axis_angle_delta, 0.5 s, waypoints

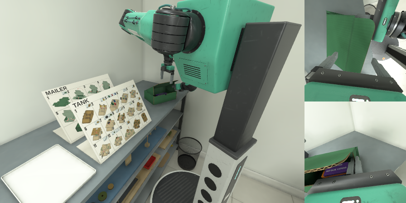R 543 -262 114, 94 -5 -35, -7 -100 -3, 2. L 514 -143 203, 4 0 -100, -100 2 -4, 109. Base. Camera -300 574 547, 73 -52 -45, -57 -82 3

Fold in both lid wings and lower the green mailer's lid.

right position: 0.0 0.0 0.0; rotation: 0.95 -0.30 -0.07 0.2; gripper: 0.0
left position: -0.1 -1.0 -4.1; rotation: 0.03 0.69 -0.72 1.4
base: 0.0 0.0 0.0
